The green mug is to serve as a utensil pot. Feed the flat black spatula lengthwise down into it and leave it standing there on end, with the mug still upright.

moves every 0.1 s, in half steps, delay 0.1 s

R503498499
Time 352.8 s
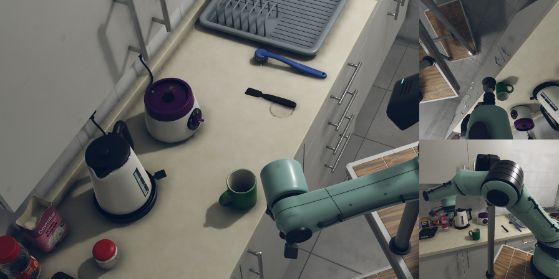C553 R506784393500600500404500472040e598721395

R504486497
R507466495
R513442491501500503500
R517422488
R518408491502500505500
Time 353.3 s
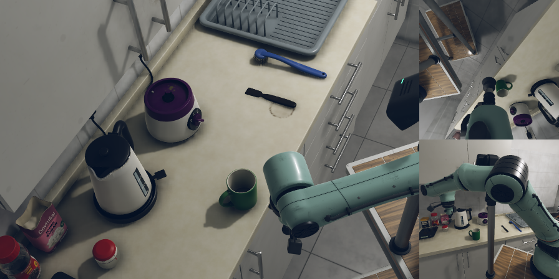C553 R508773391499600500404499472040e601716398

R519400494503500508500e530476515
R521394495504500509500
R519392498505500512500
R518392505506500514500
R518394509507502517500
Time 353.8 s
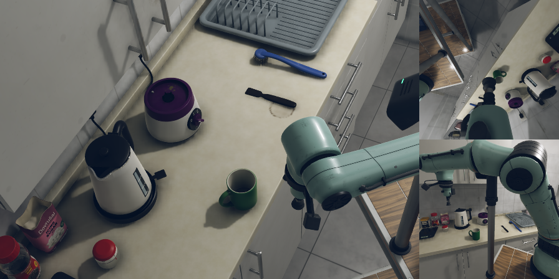C553 R513743391488599504404490472040e609709404

R516396517508502520500e529482514
R516398526508502520500e527484514
R514400534508504520500
R514404543505508521500
R512412556504510518500
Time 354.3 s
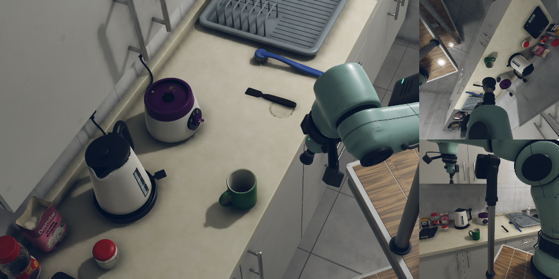C553 R517715399470595511407473475040e616704410

R508422572502510514500
R507442584498512508500
R505460597496514500500
R500482601493516496500
R499502603490516493500
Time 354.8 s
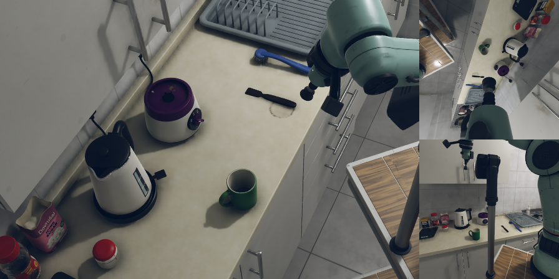C553 R518701421466593513406468486040e618699418

R498520602491516491500
R497532599491516491500
R496542597491514491500
R494550591494512490500
R493556589494512490500
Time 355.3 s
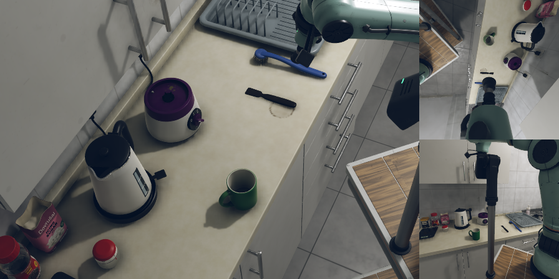C553 R516711451477597509403477503040e614694430

R493560584494514490500
R494562582494514490500
R493566580494510490500
R491570579496510491500
R493572575496510491500
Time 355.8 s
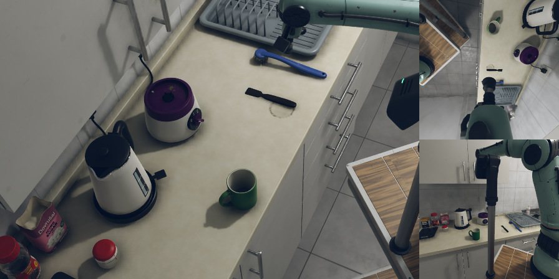C553 R513730475487599505402487516040e605694436

R492574572496510491500
R491576571496510494500
R491576570496510494500e435524505
R492578568497510492500
R491578567497508492500
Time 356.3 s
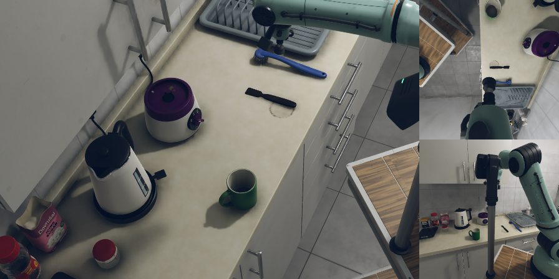C553 R511752495496600501403496526040e587700438

R492580565496508494500
R490582564498508495500
R490582564498508495500
R489582562498508495500
R490582560499506497500e433546531
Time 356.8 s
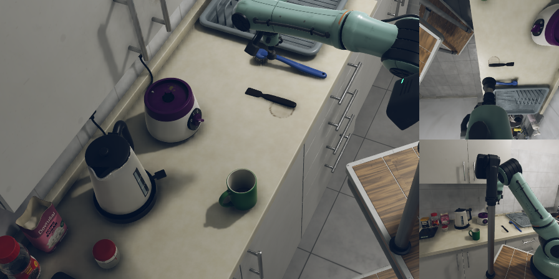C553 R507776514502600498406503533040e568710446

R490584560499506497500
R488584559499506497500
R486584558501506498500
R487586556501506498500
R485586555500504500500e448558545
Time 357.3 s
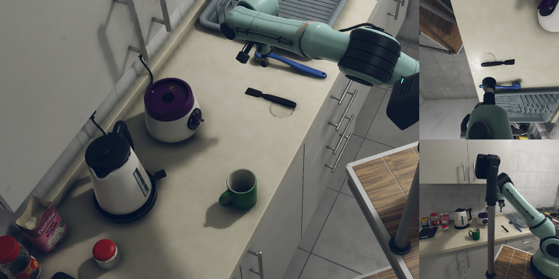C553 R503798529505600498408505538040e554721455

R485586555500504500500e451562547
R484586554e455562549
R481586551501502503500e460564552
R480584548501502503500e466566550
R479578545
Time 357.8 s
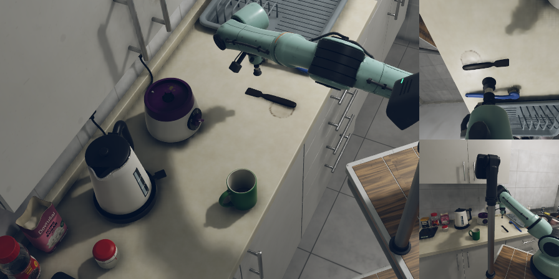C553 R497825546505600497409505541040e539742472

R481564537
R484546528
R487528516
R494514508
R499504502
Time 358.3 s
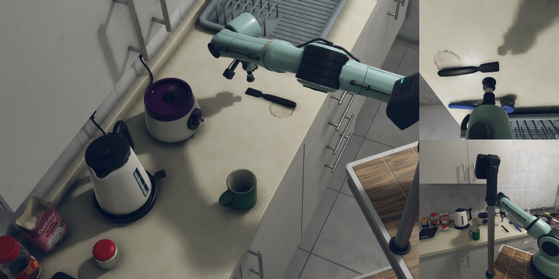C553 R493838553505600497409505541040e535753480

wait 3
R503498499
R504496497
R505494496
R504494497
hold
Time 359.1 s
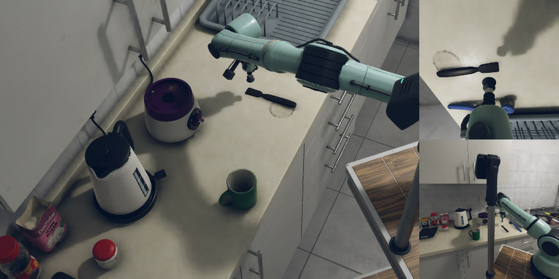C553 R493837552504600498409505541040e535753480

hold
hold
R504514500
R507532504500500500460
R507548504
R506556501
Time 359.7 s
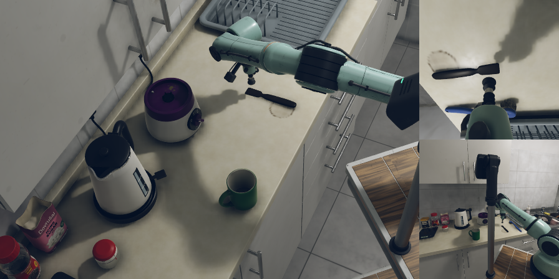C553 R494842553504600497409505541040e534754481

R505548498
R505534498e491526500
R504522497
R504514497
hold
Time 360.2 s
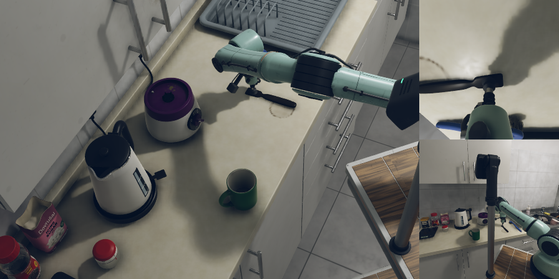C553 R494853553504600498409505541000e532762482

R503500499
R503488499
R501470498
R501450498
R501442498
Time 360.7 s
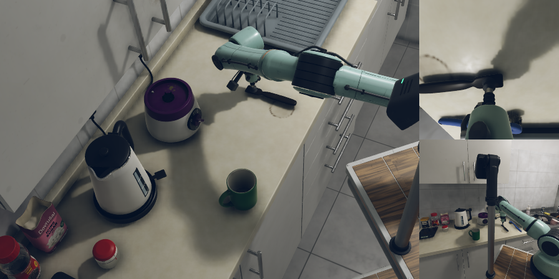C553 R494848553504600498409505541000e533758481

R503452499
R503470499
hold
R501496498
hold
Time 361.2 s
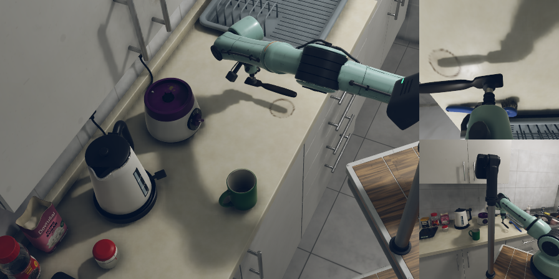C553 R495841553504600498409505541000e534754481

hold
hold
hold
R500498500
R500500500
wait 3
R500478491500498504500
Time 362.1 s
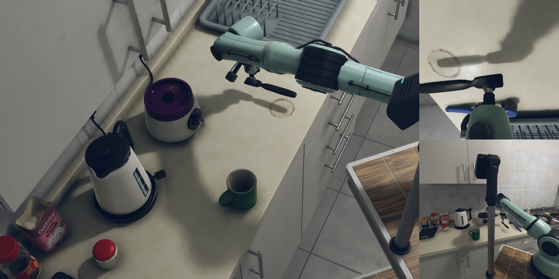C553 R494841553504600498409505541000e534754481

R499456484500494509500
R497436471500490518500
R495426462499488524500e532424467
R493422452500484527500
R492424444498482530500
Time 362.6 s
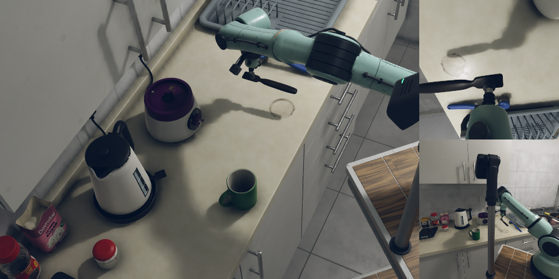C553 R493826546489599497406491533000e540741476

R491430439497482532500
R491436439498482530500
R491442437498482530500
R491448437500482531500
R490452436499482533500e556446491
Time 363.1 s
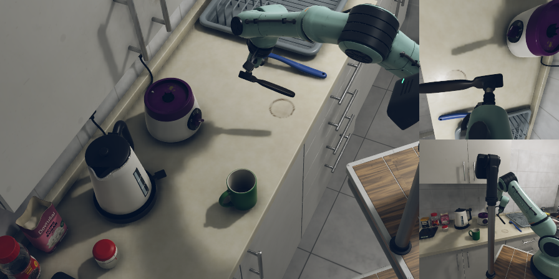C553 R491809530461592491409463517000e555719469

R488452436497482532500
R489456434498482530500
R489460434500482531500
R490462432499482533500
R489464429497482532500
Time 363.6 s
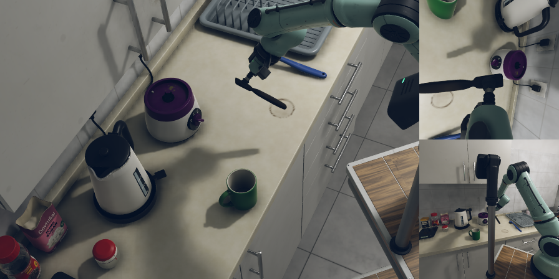C553 R488796510435573480425434501000e573704469

R487468428498482530500
R487470428500482531500e526486502
R487472428499482533500e518490500
R487474424499482533500
R487480424500482531500
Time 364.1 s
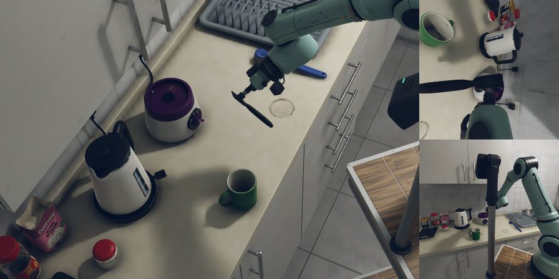C553 R485789492421553469447416493000e580700470

R486482421499480533500
R484486418499480533500
R484490416498482530500
R487496415499482529500
R488502418499484529500e468518484
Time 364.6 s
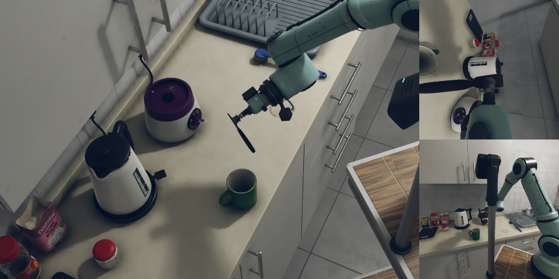C553 R481785467416525452479403487000e577701470

R487506433500488522500
R491510448499492515500
R495508466500494509500
R497504483
R499500493
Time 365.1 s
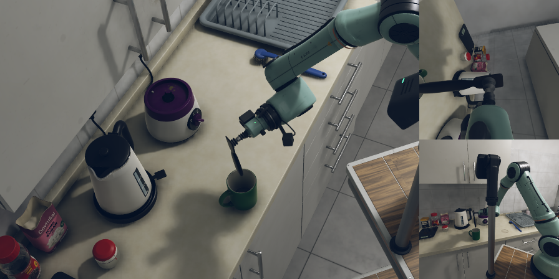C553 R479787455417513446493401486000e572705467

R500500496500500500500
hold
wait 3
R497500496
hold
hold
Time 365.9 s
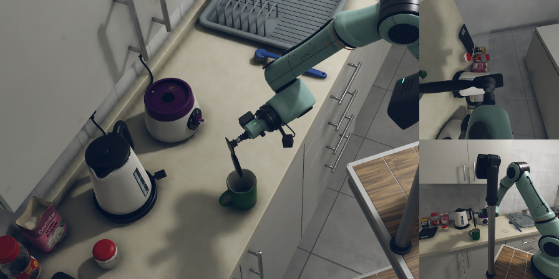C553 R479787455417513446493401486000e571705467

hold
R497518496
R494540495
R488560492504500497500
R486572488506500492500
R483576485508498488500
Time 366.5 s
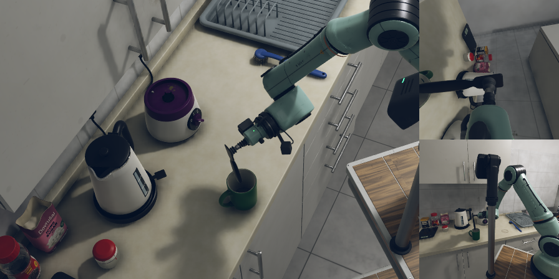C553 R477797454417516446492402484000e563712467

R482574486509498487500e459538484
R488562489508500488500
R491548491505500494500
R496532495502500496500
R499520497
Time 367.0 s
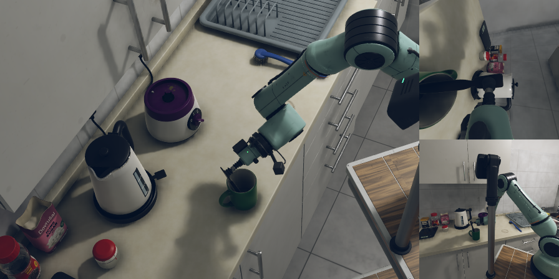C553 R473815451420526447483404478000e554720464

R499508497
R499502497
hold
hold
R501498498502500501530
hold
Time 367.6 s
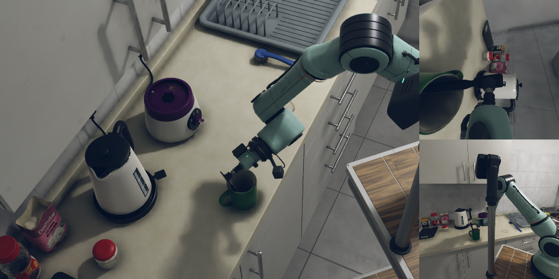C553 R473817451420527447483404478000e553721464

hold
hold
hold
hold
R508496502
R520490510
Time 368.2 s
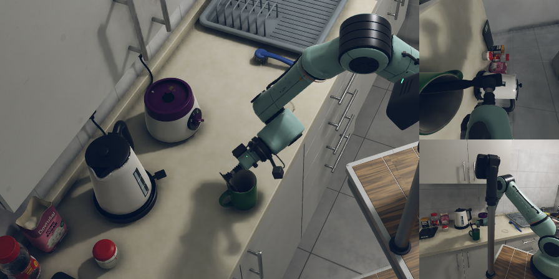C553 R473817451419527447483404478040e553721464

R535482520
R552466531
R563450539
R563442539
R557442533
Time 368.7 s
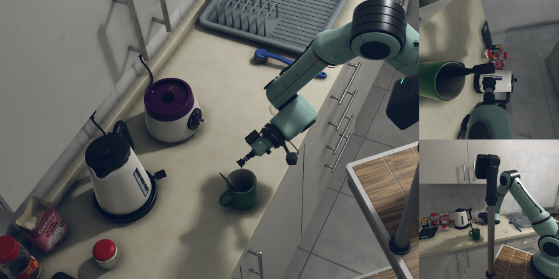C553 R486808460419527447483404478040e565710469

R540454523e547464501
R525470513
R512486504
hold
R501498498
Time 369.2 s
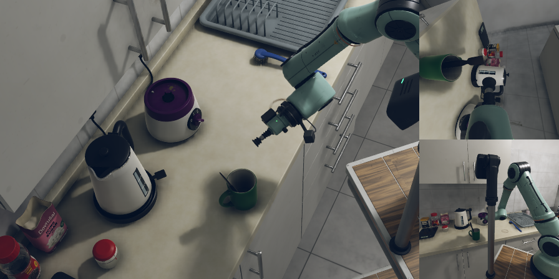C553 R493800464419527447483404478040e572705470

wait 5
R504496497
hold
R501498498
hold
hold
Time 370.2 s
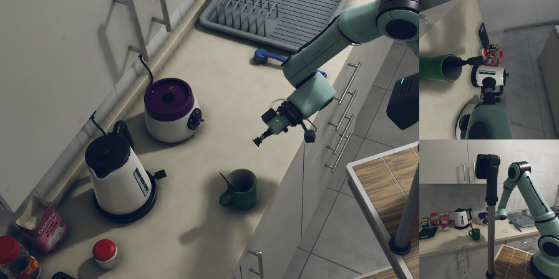C553 R493799464419527447483404478040e572705470

R503498499
hold
hold
hold
hold
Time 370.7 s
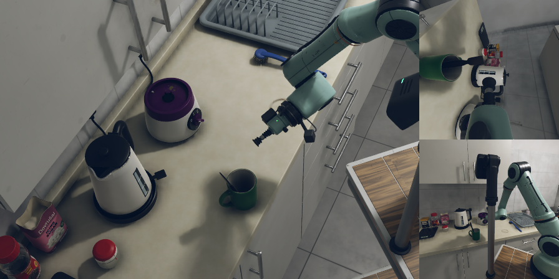C553 R493799464419527447483404478040e572705470

hold
hold
hold
hold
hold
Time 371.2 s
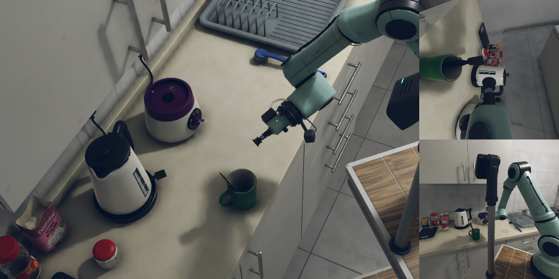C553 R493799464419527447483404478040e572705470

done
